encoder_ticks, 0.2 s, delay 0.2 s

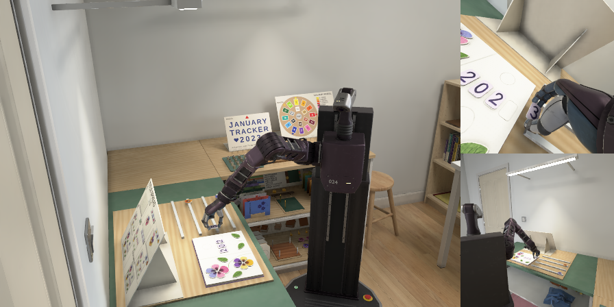R joints 119 15 127 120 -36 -38 -111, 342 -501 855, 5 1 -100, 49 -87 2, 31, tips 13 17 105, 20 61 105, 5 61 105, -8 35 53, -18 33 48. Torso joints 593. Base. Camera 1783 -24 1819, -89 -24 -39, -25 97 -3
3405,2221,3495,3408,1643,1611,788,31,13,17,105,20,61,105,5,61,105,-8,35,53,-18,33,48,593,0,0,2048

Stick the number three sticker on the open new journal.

3366,2165,3547,3401,1699,1632,816,16,13,20,104,20,60,105,5,60,105,-8,35,53,-18,33,48,593,0,0,2048
